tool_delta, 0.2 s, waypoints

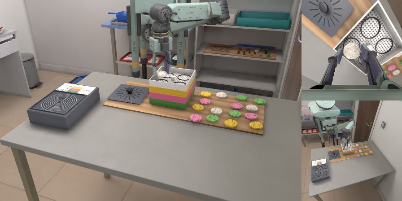R 36 489 1145, 1 100 0, 91 -1 41, 49. Base. Camera 656, -1 49 87, 100 2 0

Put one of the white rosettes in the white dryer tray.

R500500503500500500498 B500500500
